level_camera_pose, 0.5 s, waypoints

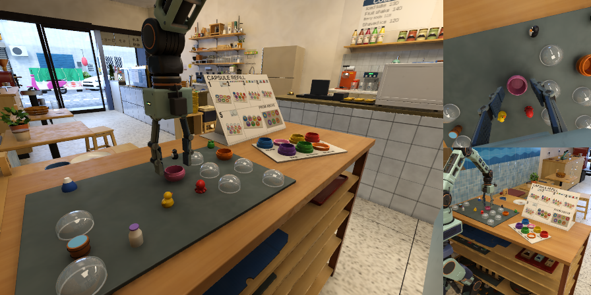R -121 215 468, 0 100 0, 72 0 70, 68. Base. Camera 272, 0 35 94, 100 -1 0
R470554367500600500572500570068 B500500500

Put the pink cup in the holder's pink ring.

R470557367500600500572500570068
